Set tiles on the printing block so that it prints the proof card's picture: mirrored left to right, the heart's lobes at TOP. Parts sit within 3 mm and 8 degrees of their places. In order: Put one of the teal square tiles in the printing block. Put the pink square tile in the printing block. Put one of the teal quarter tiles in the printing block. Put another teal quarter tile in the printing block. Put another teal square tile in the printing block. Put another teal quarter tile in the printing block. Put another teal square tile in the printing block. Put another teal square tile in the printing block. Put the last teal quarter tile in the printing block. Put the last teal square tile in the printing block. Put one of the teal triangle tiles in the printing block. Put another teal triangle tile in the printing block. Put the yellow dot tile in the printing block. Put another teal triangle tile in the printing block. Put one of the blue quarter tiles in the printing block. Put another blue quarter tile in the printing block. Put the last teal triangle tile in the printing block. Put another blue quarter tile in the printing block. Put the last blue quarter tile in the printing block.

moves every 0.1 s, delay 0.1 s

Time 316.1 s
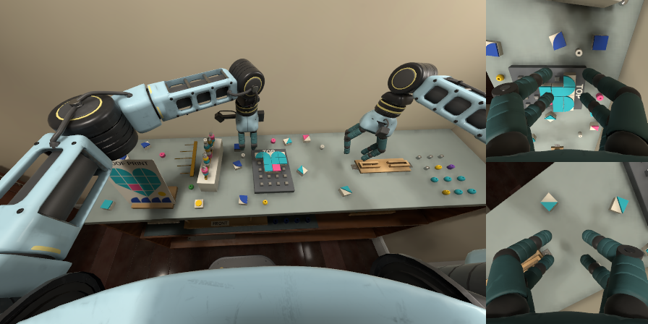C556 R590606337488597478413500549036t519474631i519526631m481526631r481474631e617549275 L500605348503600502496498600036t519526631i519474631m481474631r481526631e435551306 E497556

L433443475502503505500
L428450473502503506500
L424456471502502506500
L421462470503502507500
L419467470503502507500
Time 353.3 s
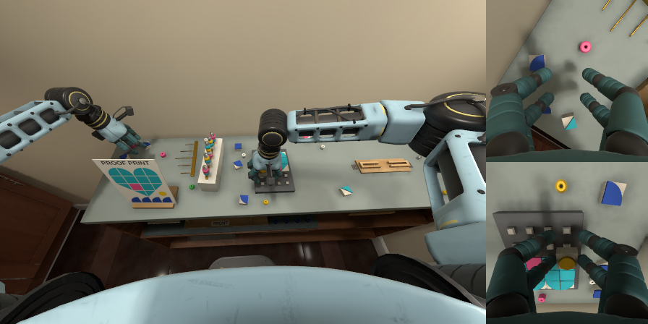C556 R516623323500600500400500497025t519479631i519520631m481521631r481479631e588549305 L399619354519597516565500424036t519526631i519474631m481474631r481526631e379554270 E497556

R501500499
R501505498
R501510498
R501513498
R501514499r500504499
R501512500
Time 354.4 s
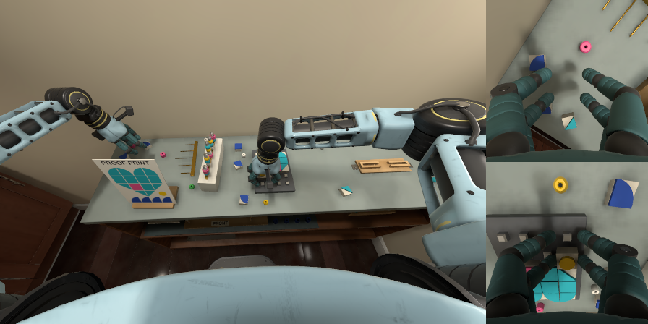C556 R516630324500600500400500497025t519479631i519520631m481521631r481479631e587552305 L399619354519597516565500424036t519526631i519474631m481474631r481526631e379554270 E497556

hold
hold
Rt500495500i500506500m500501500r500499499
Rm500502500r500498499
Rm500503500r500497499
Rt500497500i500502500m500503500r500497500
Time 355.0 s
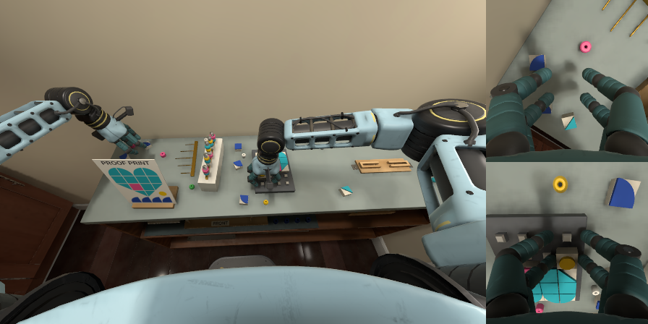C556 R516630324500600500400500497033t519476631i519525631m481523631r481477631e587552305 L399619354519597516565500424036t519526631i519474631m481474631r481526631e379554270 E497556

R501498499m500503500
R501492499t500497500r500498501
R502483499500501500500t500499500
R507471498499504501500
R516463496498508502500t500501500
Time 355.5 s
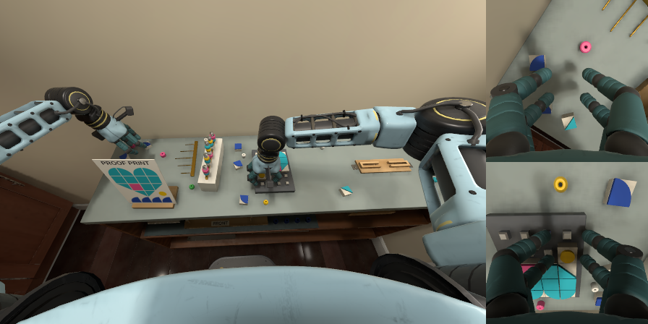C556 R516627324500600500400500497037t519473631i519526631m481526631r481474631e587552305 L399619354519597516565500424036t519526631i519474631m481474631r481526631e379554270 E497556

R534462493496518504500
R553467491493528505500e553487464 Le501500502
R568476489492536507500e563493449
R577485488491540509500e564497435
R580492487492541510500
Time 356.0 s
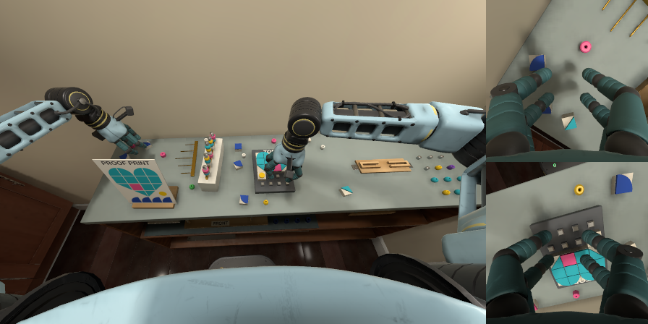C556 R531615321493600495404495526036t519474631i519526631m481526631r481474631e602547295 L399619354519597516565500424036t519526631i519474631m481474631r481526631e379554270 E497556

R581497488492542511500
R582502488494541512500
R582506488495541512500
R582511488497540512500
R580515488498539512500
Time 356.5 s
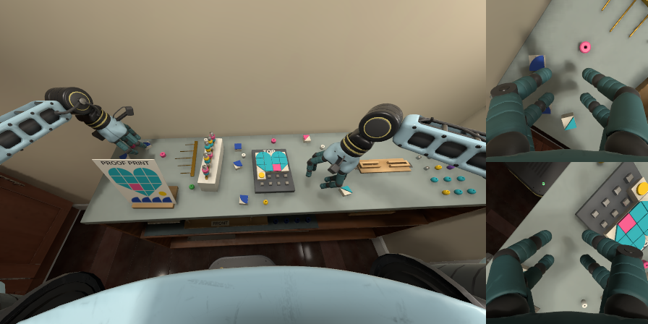C556 R561614317474596495433485573036t519474631i519526631m481526631r481474631e622549264 L399619354519597516565500424036t519526631i519474631m481474631r481526631e378554270 E497556

R570520489500535510500
R558523491500529508500
R541524493501520505500
R528522495501513503500e498503483
R515515497
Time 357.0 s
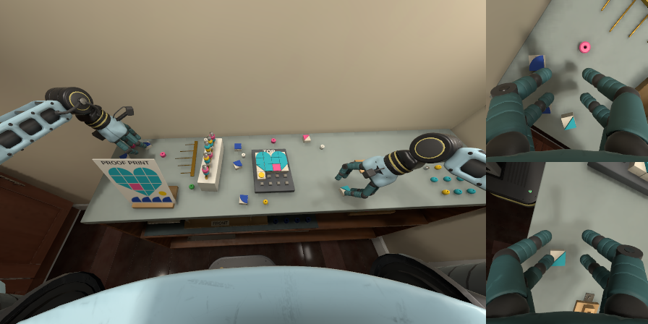C556 R584622315462592507469480593036t519474631i519526631m481526631r481474631e625549241 L399618354518597516565500424036t519526631i519474631m481474631r481526631e378554270 E497556

hold
R503503499
hold
hold
hold
hold
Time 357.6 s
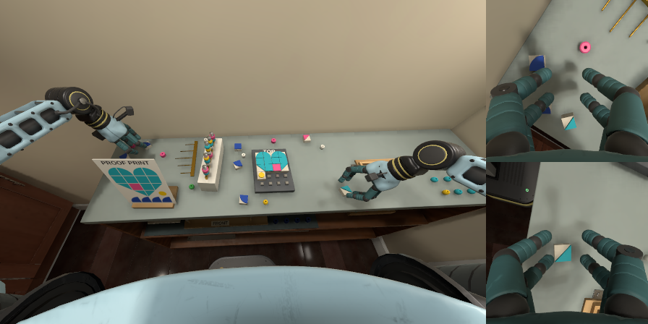C556 R587625314462592510473479594036t519474631i519526631m481526631r481474631e625550238 L399618354518597516565500424036t519526631i519474631m481474631r481526631e378554270 E497556

hold
R499499499
R498499499
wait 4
R500504499
R500509499500501500500
R500516499
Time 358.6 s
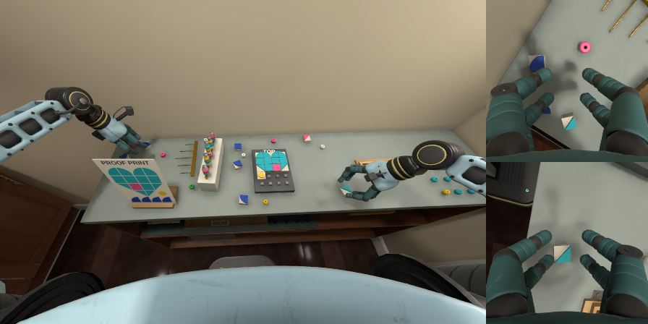C556 R587625314462592510473479594036t519474631i519526631m481526631r481474631e625550238 L399618354518597516565500424036t519526631i519474631m481474631r481526631e378554270 E497556

R500521499
R500522499
R500519499500500500500
R500513499
hold
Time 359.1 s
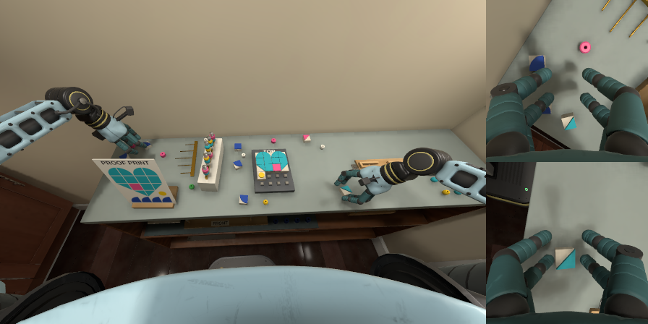C556 R587632314462592510474479594036t519474631i519526631m481526631r481474631e625550241 L399618354518597516565500424036t519526631i519474631m481474631r481526631e378554270 E497556

hold
hold
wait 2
Rt500505500i500495500m500495500r500505500
hold
Rt500501500i500499500m500499500r500501500
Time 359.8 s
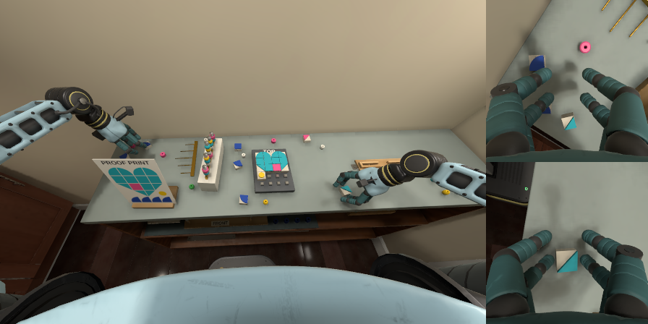C556 R587634314462592509473479594034t519475631i519525631m481525631r481475631e625550242 L399618354518597516565500424036t519526631i519474631m481474631r481526631e378554270 E497556

Rt500507498i500488497m500488497r500512497
R500498499t500514495i500478491m500478491r500522491
R500492499t500517493i500473488m500472488r500528488
R499484499t500495502i500507502m500501500r500499500
R497472500m500501501
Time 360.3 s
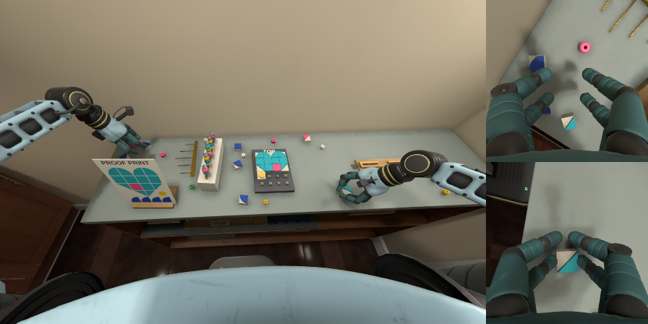C556 R587634314462592510473479594000t519490627i519505625m481520630r481480631e625550242 L399618354518597516565500424036t519526631i519474631m481474631r481526631e378554270 E497556

R492462500500501500500m500501501
R475458504500502500500
R456459507500504500500r500501500
R439467511500506500500r500502500
R430474512500507500500
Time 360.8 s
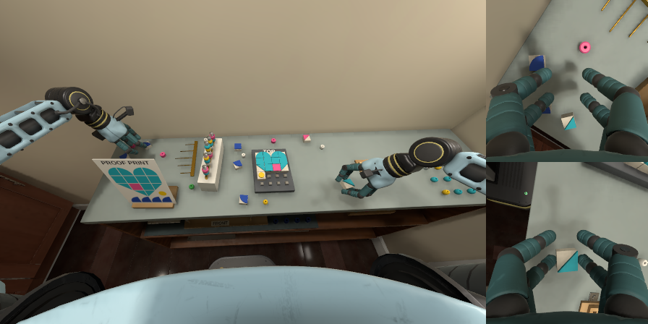C556 R581621316462592510475479595025t519479631i519520631m481522631r481478631e625549240 L399618354518597516565500424036t519526631i519474631m481474631r481526631e378554270 E497556

R425482513500508501500m500498499
R422487513500508501500r500502500
R421492513501508501500e488500565
R420496513501507501500m500498500r500503500e481498571
R421501513501507501500e472498574
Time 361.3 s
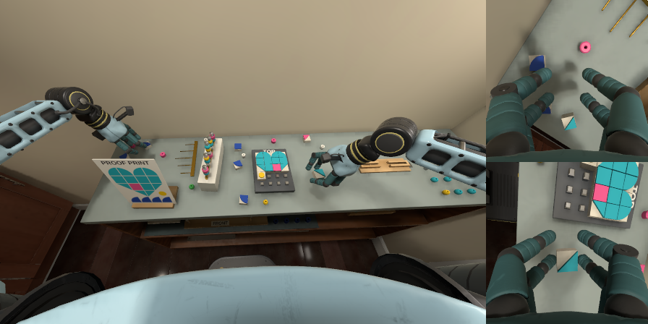C556 R553614321464592513485480597025t519479631i519520631m481522631r481478631e624550258 L399618354518597516565500424036t519526631i519474631m481474631r481526631e378554270 E497556

R422506512500507501500e465500574
R431511511500507501500m500497499e463503565
R443516509501506501500r500503499e464506553
R459519505501504501500e472508537
R474519503501503501500e480507524
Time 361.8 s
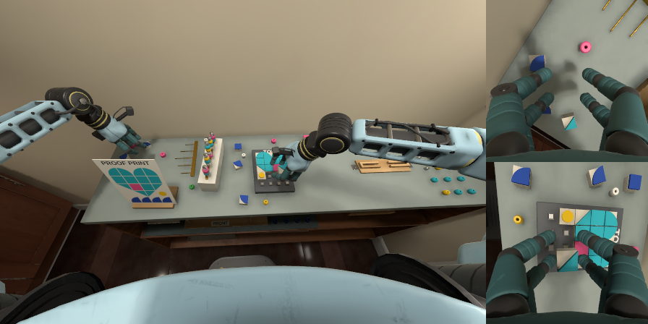C556 R526616326465592517494480598025t519479631i519521631m481522631r481479632e612550284 L399619354518597516565500424036t519526631i519474631m481474631r481526631e379554270 E497556

R487514501
R495508500m500497499
hold
Rr500503498
Rm500496500
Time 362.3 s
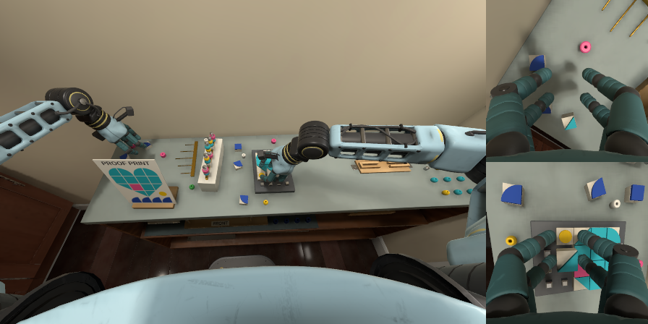C556 R519622327465592518496479598025t519479631i519521631m481521631r481479632e607552290 L399619354519597516565500424036t519526631i519474631m481474631r481526631e379554270 E497556

hold
Rr500504499
hold
hold
R502500499m500496499
hold
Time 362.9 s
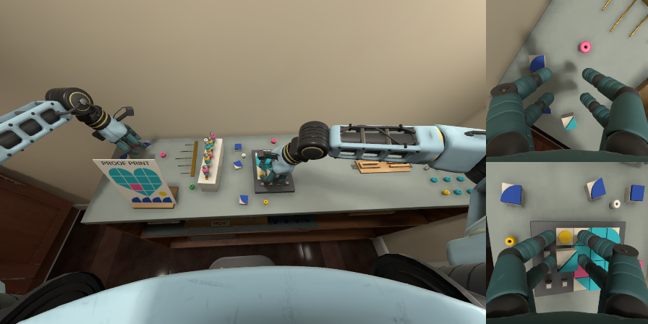C556 R519622327465592518496479598025t519479631i519521631m481521632r481479631e607552290 L399619354519597516565500424036t519526631i519474631m481474631r481526631e379554270 E497556

hold
hold
Rm500496498
Rr500505499
hold
Rr500505500
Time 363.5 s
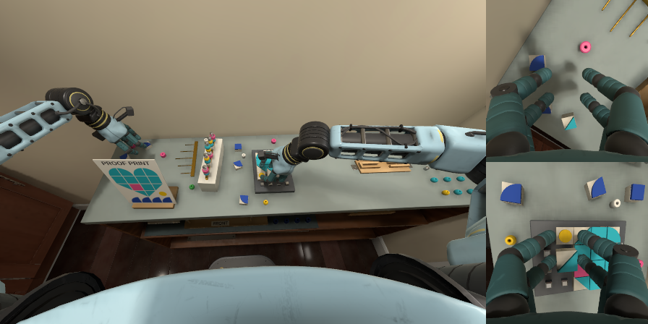C556 R519622327465592518496479598025t519479631i519521631m481521631r481478631e607552289 L399619354519597516565500424036t519526631i519474631m481474631r481526631e379554270 E497556

hold
R500501499
R500504499500502500500r500505499
R500508499
R500511499
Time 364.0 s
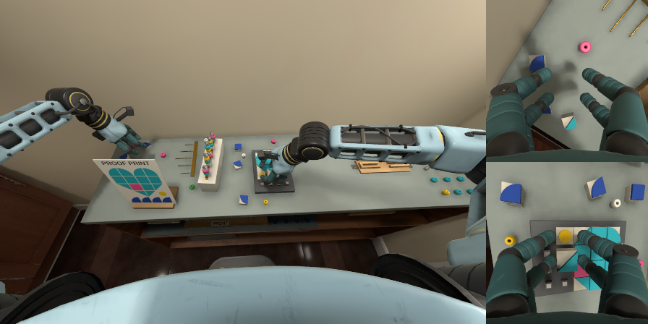C556 R519622327465592518497479598025t519479631i519521631m481521631r481479632e607552290 L399619354519597516565500424036t519526631i519474631m481474631r481526631e379554270 E497556

R500512500
R500511500r500506498
R499508501
hold
hold
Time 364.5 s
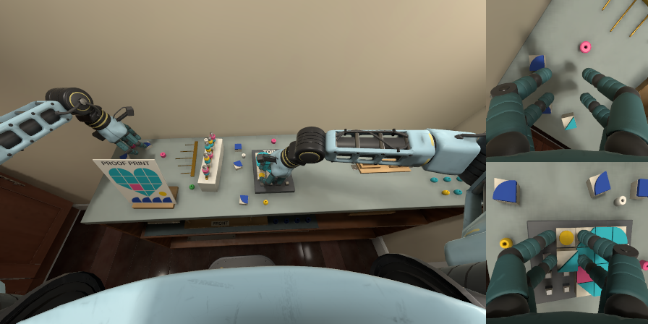C556 R519626327465592519498479598025t519479631i519521631m481521631r481479631e606554290 L399619354519597516565500424036t519526631i519474631m481474631r481526631e379554270 E497556

Rm500495499
Rr500505498
hold
hold
Rt500498500i500502500m500496499r500503498
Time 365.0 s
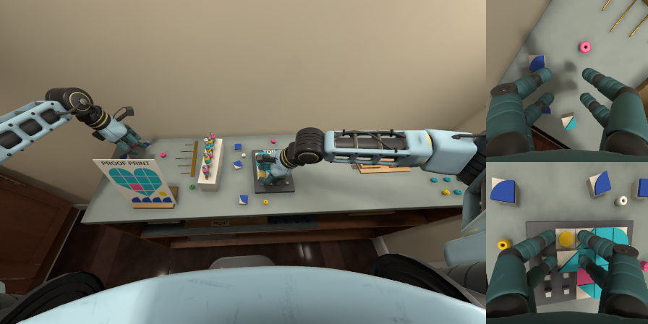C556 R519627328465592519498479598025t519479631i519521631m481522631r481480631e606554291 L399619354519597516565500424036t519526631i519474631m481474631r481526631e379554270 E497556

Rt500495500i500506500m500501500r500498499
Rr500497499
R501499499m500502500
Rm500502500r500497500
Rm500503500r500497501
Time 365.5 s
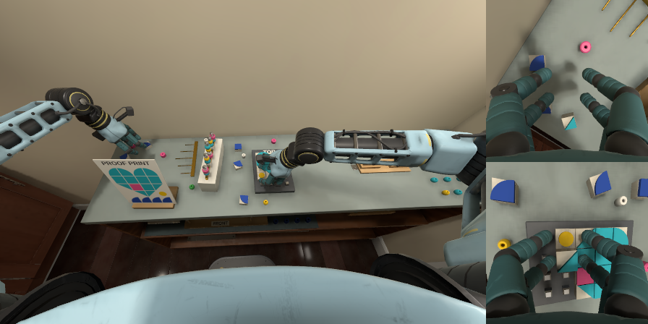C556 R519627328465592519498479598035t519474631i519526631m481523631r481477630e606554291 L399619354519597516565500424036t519526631i519474631m481474631r481526631e379554270 E497556

hold
Rm500502500
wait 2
R501492499
R502484499500499500500
R508473499500494500500
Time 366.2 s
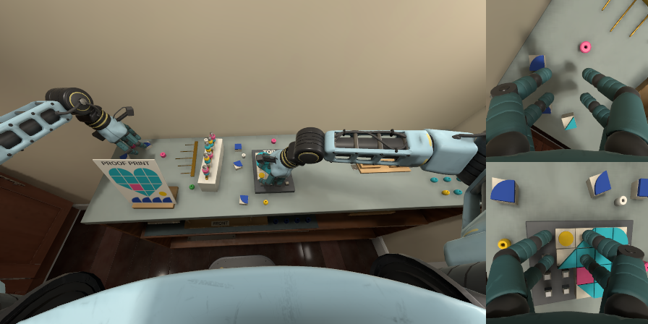C556 R519626328465592519498479598036t519474631i519526631m481526631r481474631e606554290 L399619354519597516565500424036t519526631i519474631m481474631r481526631e379554270 E497556

R517467499499486499500
R531467499498473498500
R544471499497461497500
R553477500496453497500
R558482500496448497500
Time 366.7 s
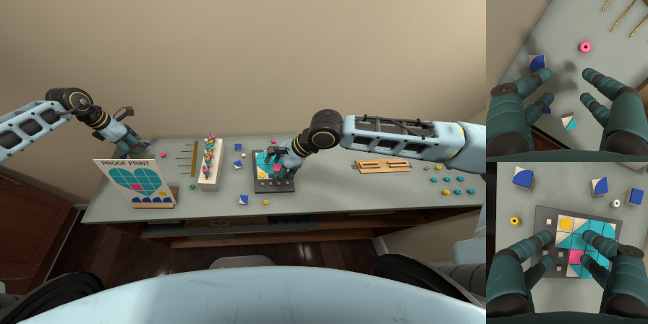C556 R526616328464593510476481595036t519474631i519526631m481526631r481474631e611550285 L399619354519597516565500424036t519526631i519474631m481474631r481526631e379554270 E497556

R560486500496447496500
R561490500497446496500
R561493500498446495500e500495499 Le501500503
R562495501499446495500 L500498499
R562497502499446494500 L501494501501498498500
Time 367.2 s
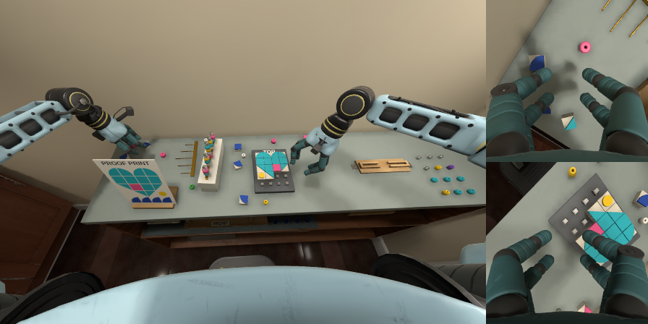C556 R549611328472595484421486559036t519474631i519526631m481526631r481474631e615548280 L399619354519597516565500424036t519526631i519474631m481474631r481526631e379554270 E497556

R562499503500446494500 L501490504502495495500
R562501504501447493500 L502489511505489491500
R563503504502447494500 L502490518508482486500
R563506504503447494500 L503496525513475481500
R562509505503448494500e505500490 L504503530517469478500
